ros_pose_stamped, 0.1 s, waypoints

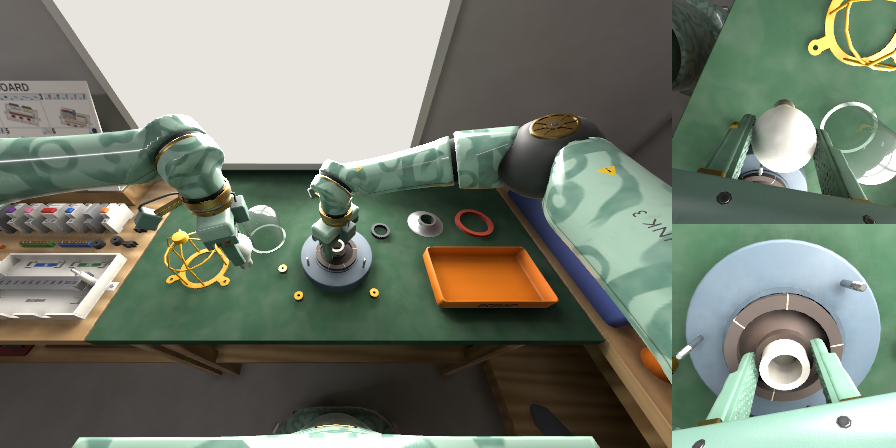R 495 -1 55, 2 -1 -100, 77 -64 2, 49. L 422 197 161, 0 1 -100, 94 34 0, 53. Base. Head 0 49. Camera 162 0 527, 66 0 -75, 0 -100 0
right_pose: {position: {x: 0.4949, y: -0.0013, z: 0.0550}, orientation: {x: 0.906, y: 0.422, z: 0.006, w: 0.008}}
right_gripper: {position: 0.0493}
left_pose: {position: {x: 0.4215, y: 0.1970, z: 0.1607}, orientation: {x: -0.575, y: -0.818, z: -0.002, w: 0.002}}
left_gripper: {position: 0.0532}
base: {forward: 0.0000, left: 0.0000, turn_left: 0.000}
head: {pan: -0.001, tilt: 0.851}

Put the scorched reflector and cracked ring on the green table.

right_pose: {position: {x: 0.4944, y: -0.0011, z: 0.0694}, orientation: {x: 0.906, y: 0.422, z: 0.007, w: 0.007}}
right_gripper: {position: 0.0394}
left_pose: {position: {x: 0.4219, y: 0.1960, z: 0.1616}, orientation: {x: -0.578, y: -0.816, z: -0.004, w: 0.002}}
left_gripper: {position: 0.0472}
base: {forward: 0.0001, left: 0.0001, turn_left: 0.001}
head: {pan: -0.005, tilt: 0.851}
